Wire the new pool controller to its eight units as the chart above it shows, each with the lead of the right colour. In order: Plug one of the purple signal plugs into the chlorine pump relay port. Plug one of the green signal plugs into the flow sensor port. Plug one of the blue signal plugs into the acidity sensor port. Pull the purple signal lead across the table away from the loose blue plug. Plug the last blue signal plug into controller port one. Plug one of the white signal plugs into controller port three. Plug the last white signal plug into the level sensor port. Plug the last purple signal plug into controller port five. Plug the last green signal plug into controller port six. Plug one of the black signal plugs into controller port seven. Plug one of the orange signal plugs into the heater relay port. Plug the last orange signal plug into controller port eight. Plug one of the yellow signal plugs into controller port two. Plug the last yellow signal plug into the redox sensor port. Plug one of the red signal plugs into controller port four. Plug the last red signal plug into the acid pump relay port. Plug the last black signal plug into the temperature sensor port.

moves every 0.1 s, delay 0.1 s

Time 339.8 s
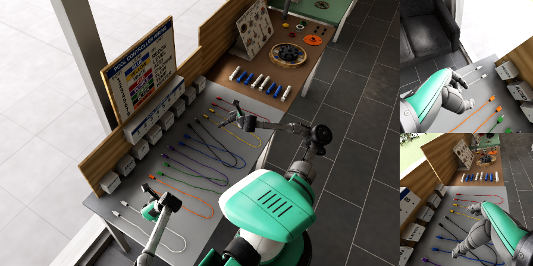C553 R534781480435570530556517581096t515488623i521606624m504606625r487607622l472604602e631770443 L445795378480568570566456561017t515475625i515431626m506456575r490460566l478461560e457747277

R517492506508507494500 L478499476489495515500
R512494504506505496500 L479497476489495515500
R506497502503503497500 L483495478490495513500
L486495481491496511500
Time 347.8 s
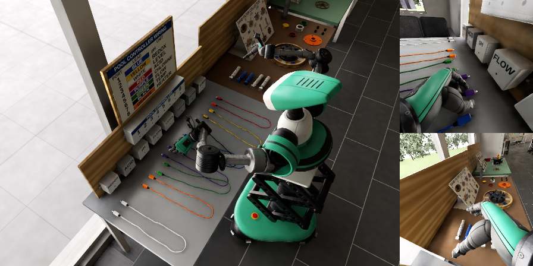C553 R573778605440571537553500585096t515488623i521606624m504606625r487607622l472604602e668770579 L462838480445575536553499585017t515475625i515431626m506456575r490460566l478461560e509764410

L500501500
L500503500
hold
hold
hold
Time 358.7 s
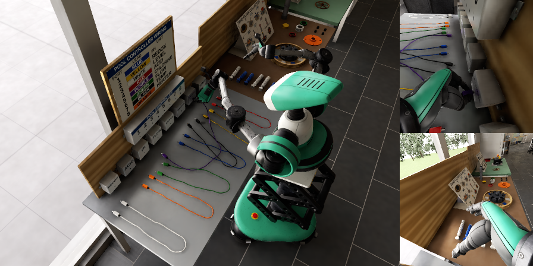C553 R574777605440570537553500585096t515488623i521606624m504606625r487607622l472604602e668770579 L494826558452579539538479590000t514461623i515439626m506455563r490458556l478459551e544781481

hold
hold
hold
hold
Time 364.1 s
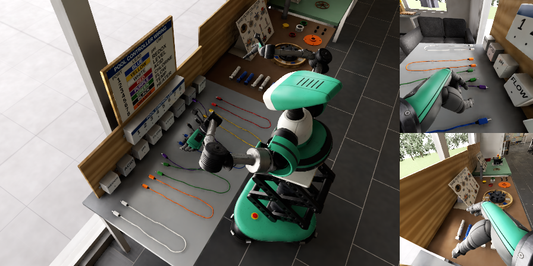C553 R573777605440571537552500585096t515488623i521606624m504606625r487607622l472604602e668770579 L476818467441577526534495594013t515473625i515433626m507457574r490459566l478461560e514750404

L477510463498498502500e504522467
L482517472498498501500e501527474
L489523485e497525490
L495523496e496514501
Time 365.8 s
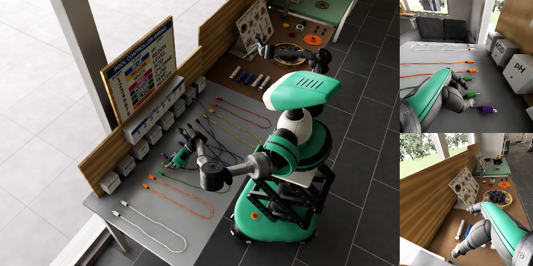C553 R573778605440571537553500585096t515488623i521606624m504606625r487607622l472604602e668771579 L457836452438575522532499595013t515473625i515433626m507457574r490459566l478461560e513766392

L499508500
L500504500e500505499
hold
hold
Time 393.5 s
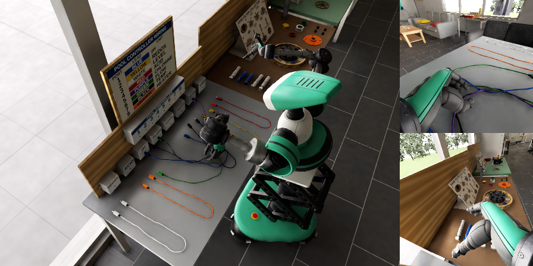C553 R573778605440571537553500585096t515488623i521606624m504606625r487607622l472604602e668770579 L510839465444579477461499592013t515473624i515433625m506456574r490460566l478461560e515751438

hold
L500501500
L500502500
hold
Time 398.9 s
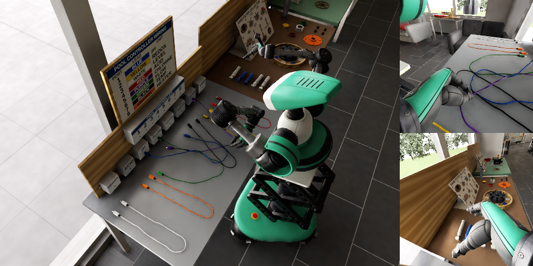C553 R573778605440571537553500585096t515488623i521606624m504606625r487607622l472604602e668770579 L545834481439579499497499600000t517460625i519448626m507455563r490457556l478458551e528751461

L515499513500509500500e500520510
L514498514500509501500e503518511
L515499514500510500500e502520510
L514499514501510500500e503517509
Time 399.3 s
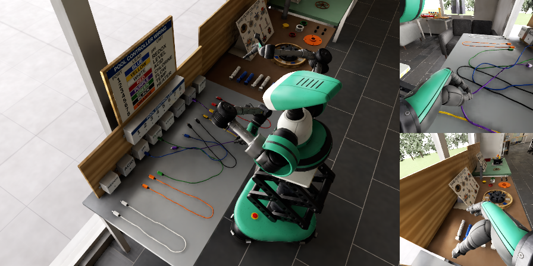C553 R573778605440571537553500585096t515488623i521606624m504606625r487607622l472604602e668770579 L552834487440579508512499599000t517459625i519448626m507455563r490457556l478458551e528759466

L513499513500509500500
L512498513500508500500
L510499510500506500500
L507500507501504500500
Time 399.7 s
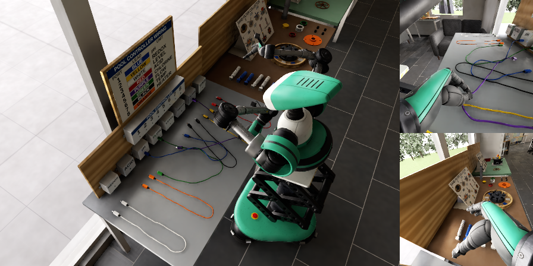C553 R573778605440571537553500585096t515488623i521606624m504606625r487607622l472604602e668770579 L558833493442580516525499597000t517459625i519448626m507455563r490457556l478458551e531763470

L504500504
L502499501500501500500
hold
L500500500
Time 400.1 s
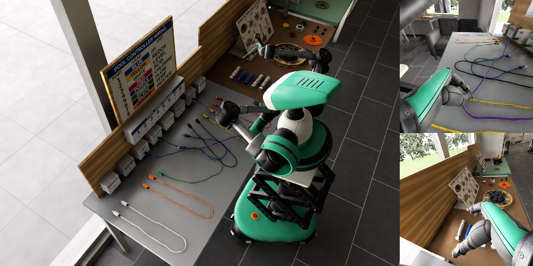C553 R573778605440571537553500585096t515488623i521606624m504606625r487607622l472604602e668770579 L560833495442579518529499596000t517459625i519448626m507455563r490457556l478458551e533763472

L500500500
hold
hold
L500508500
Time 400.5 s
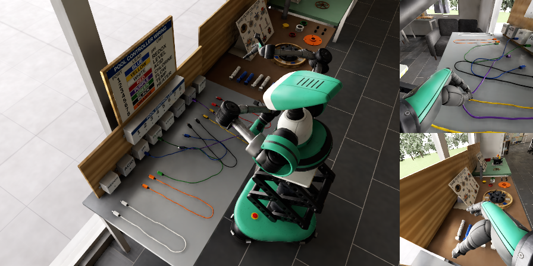C553 R573778605440571537553500585096t515488623i521606624m504606625r487607622l472604602e668770579 L560833495442579518529499596000t517459625i519448626m507455563r490457556l478458551e533763472

L500515500e500513503
L500512500
L500504500
hold
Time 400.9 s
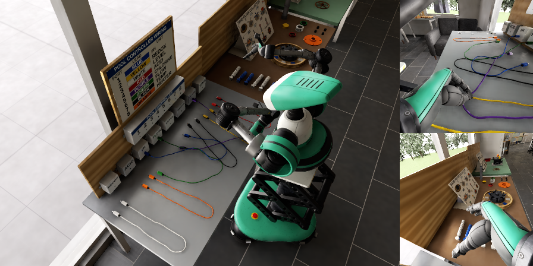C553 R573778605440571537553500585096t515488623i521606624m504606625r487607622l472604602e668771579 L559838495442579518529499596000t517459625i519448626m507455563r490457556l478458551e533767473

L501500499
hold
hold
hold
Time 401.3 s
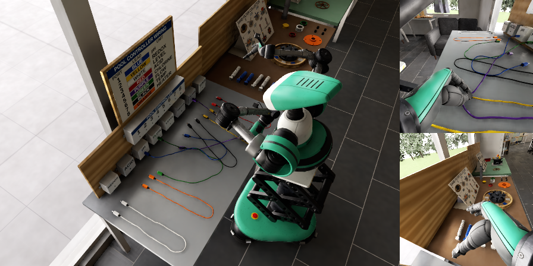C553 R573777605440571537553500585096t515488623i521606624m504606625r487607622l472604602e668771579 L560838495442579519529499596000t517459625i519448626m507455563r490457556l478458551e533767473

Lt499491496i499507497m500501503r500501502l500501501
Lt499504499i498495500m500502507r500501503l501502506
Lt498513500i497487500m500501507r500502508l501502505
Lt499514500i498486500m500500506r500501505l501501507
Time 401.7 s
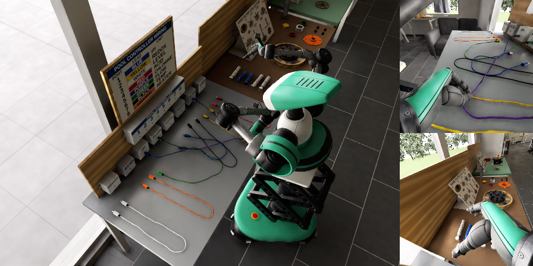C553 R573778605440571537553500585096t515488623i521606624m504606625r487607622l472604602e668771579 L560838495442579518529499596000t516459624i517447626m507456566r490458558l478459552e533767473

Lt499512500i498489499
Lt500505500i499496500m500500502r500500502l500501502
Lt500501500i500499500m500500502l500500501
Lr500500502
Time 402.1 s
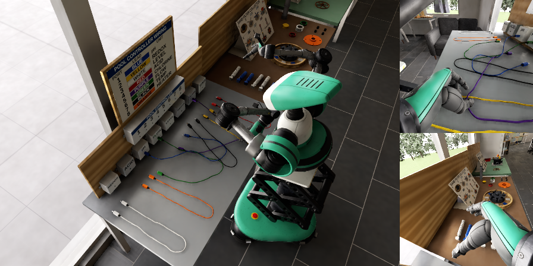C553 R573778605440571537553500585096t515488623i521606624m504606625r487607622l472604602e668771579 L560838495442579518529499596014t515473624i515433625m507456572r490459563l479461559e533767473

Lm499500502r500500502
hold
Lm500500501
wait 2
L500490500
L499480500
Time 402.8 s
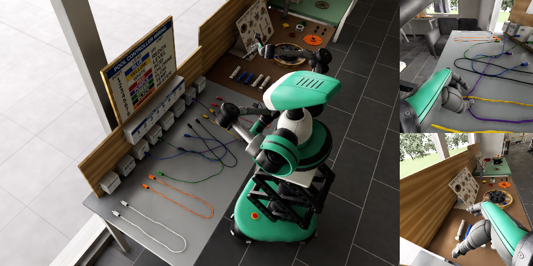C553 R573778605440571537553500585096t515488623i521606624m504606625r487607622l472604602e668771579 L560838495442579518529499596013t515473625i515433626m507456574r490460566l479461559e533767473

L494472499500498500500
L487470497500495500500e496468486
L473480495500489500500
L460492493500484499500
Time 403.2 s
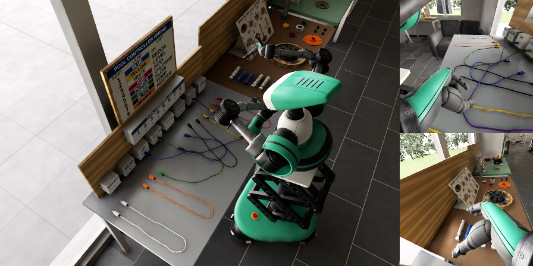C553 R573777605440571537553500585096t515488623i521606624m504606625r487607622l472604602e668771579 L556826494441579516524498597013t515473625i515433626m507456574r490460566l479461559e531758469

L453500491500482499500e483484474
L452501491500481500500e495471477
L453499492501481500500e499474481
L454499492501482499500
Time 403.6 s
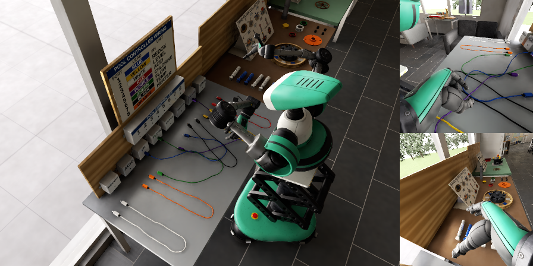C553 R573778605440571537553500585096t515488623i521606624m504606625r487607622l472604602e668770579 L535826490440580500498498600013t515473625i515433626m507456574r490460566l479461559e526750458

L456499493501483499500
L460501493500485500500
L468503494500488500500
L477506496500491500500
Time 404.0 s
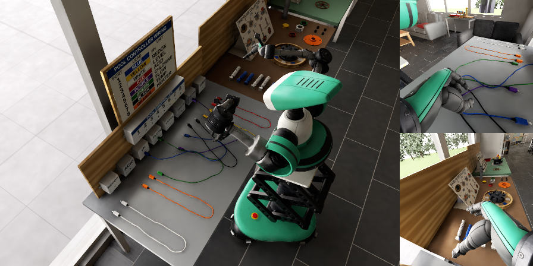C553 R573778605440571537553500585096t515488623i521606624m504606625r487607622l472604602e668770579 L517826487443581487474498597013t515473625i515433626m507456574r490460566l479461559e521748450

L488508498
L496509499
hold
hold
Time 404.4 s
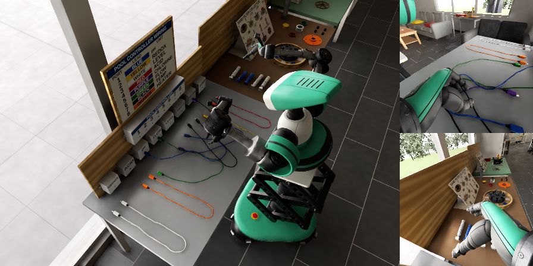C553 R573778605440571537553500585096t515488623i521606624m504606625r487607622l472604602e668770579 L512829486444581483469498595013t515473625i515433626m507456574r490460566l479461559e519751449

hold
hold
L498504493500501500500
L496508485500502501500
L494511478500503501500
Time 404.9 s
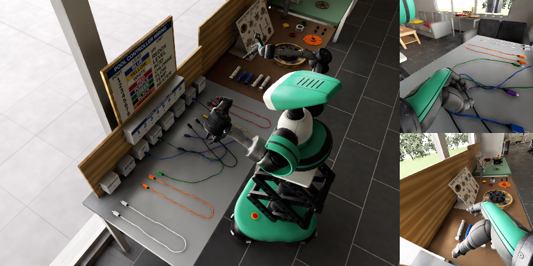C553 R573778605440571537553500585096t515488623i521606624m504606625r487607622l472604602e668770579 L512830485443581484469498595013t515473625i515433626m507456574r490460566l479461559e519751448

L493513476500504501500
L495514481
L497514490500501500500
L498512496
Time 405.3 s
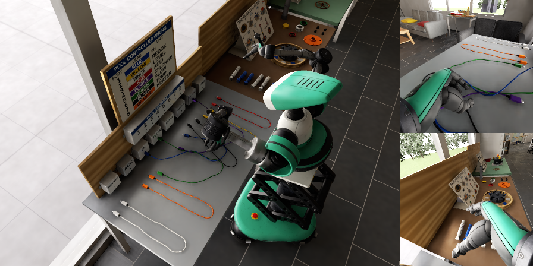C553 R573777605440571537553500585096t515488623i521606624m504606625r487607622l472604602e668770579 L509835476441580486474497596013t515473625i515433626m507456574r490460566l479461559e516752442

L499509499
hold
L500501500
hold
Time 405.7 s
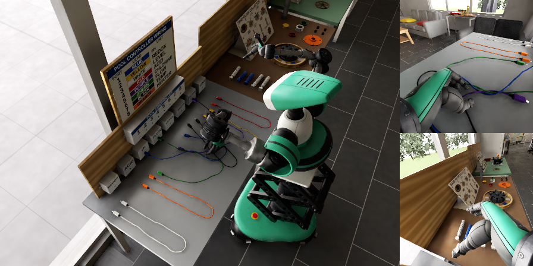C553 R573778605440571537553500585096t515488623i521606624m504606625r487607622l472604602e668770579 L509839475441580486474497597013t515473625i515433626m507456574r490460566l479461559e516754443

hold
L500501500
L500502500
hold
hold
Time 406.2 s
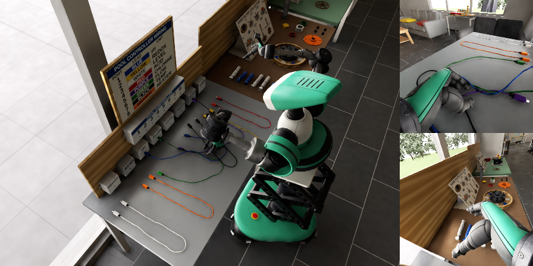C553 R573778605440571537553500585096t515488623i521606624m504606625r487607622l472604602e668770579 L509840475441580487474497597013t515473625i515433626m507456574r490460566l479461559e516754443

L500502500
L500503500
L500503499
L500503499
hold
Li499500500
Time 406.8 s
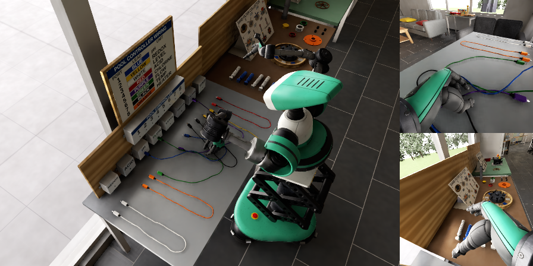C553 R574778605440571537553500585096t515488623i521606624m504606625r487607622l472604602e668770579 L509840475441580487474497597013t516473624i516434625m507456574r490460566l479461559e516754443

Lt498497500i499503500
L499501500t499495500i500505500
L499499500
Lt499494500i500506500
Lt499495500i500505500
Lt499495500i500505500
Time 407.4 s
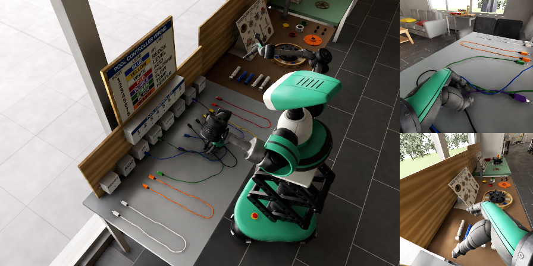C553 R573778605440571537553500585096t515488623i521606624m504606625r487607622l472604602e668770579 L508840475441580487474497597006t516468625i516439626m507456574r490460566l479461559e516754443

Lt499495500i501506500
Lt500494500i501506500
Lt500494500i501506500
Lt500494500i501506499
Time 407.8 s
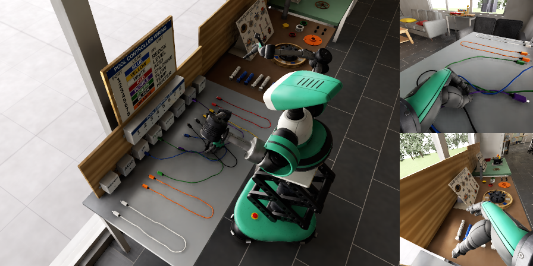C553 R573777605440571537553500585096t515488623i521606624m504606625r487607622l472604602e668770579 L509840475441580487474497597000t516462625i516446626m507456574r490460566l479461559e516754443

Lt499492499i501507498
hold
Lt500494498
Lt500490496i501510497m500500498r500500498l500500499
Lt500486495i502514495m500500497r500500497l501500497
Lt500490496i502510496m500500497
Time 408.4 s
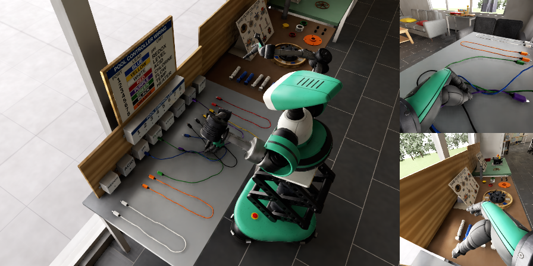C553 R573778605440571537553500585096t515488623i521606624m504606625r487607622l472604602e668770579 L509840475441580487474497597000t515460626i516447626m507456574r490460566l479461559e516754443

Lt500491497i501508497m500500497r500500497
L502500499m500500497r500500497l500500498
L507497498500502500500m500500497l500500498
L513494498500503500500m500500497r499499498l500500498
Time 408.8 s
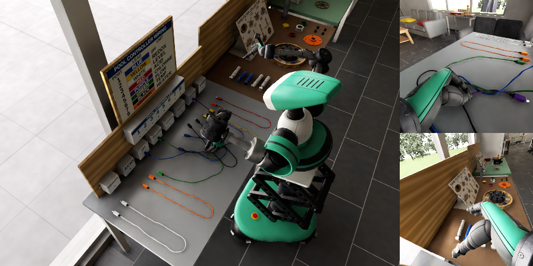C553 R573778605440571537553500585096t515488623i521606624m504606625r487607622l472604602e668770579 L509840475441580486474497597000t516459625i516447626m507456570r491460562l479461556e516754443

L517491498500503500500m500500497l500499498e503492503
L520491497499503500500r499499499e505492503
L521493498499503500500r500499499e505492505
L521495498500502500500r500499499e504496505
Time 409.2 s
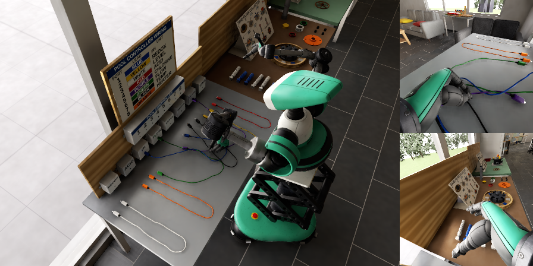C553 R573777605440571537553500585096t515488623i521606624m504606625r487607622l472604602e668770579 L514837475441580489478497597000t515459625i516447626m507456566r490459560l479460554e517751443

L521495499500502500500i502510497r500499499
L521497499
L522498500500501500500t500490497m500499499r500500499l500499499
L522499499500502500500i501510497
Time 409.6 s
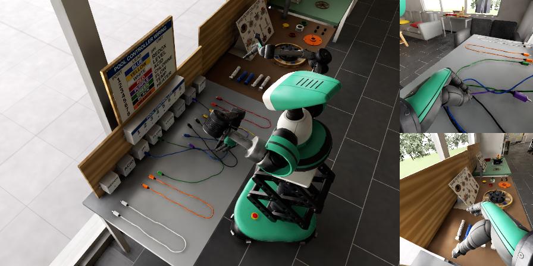C553 R573777605440571537553500585096t515488623i521606624m504606625r487607622l472604602e668771579 L524835474440580491482498598000t516460625i517448626m507456566r490458559l479460553e519750446

L522499500r500499499
L522498500500501500500t500489496m500500499r500499499l500500499
L522498500500501500500r500499499
L522499499t500489496i502511496m500500499r500500499
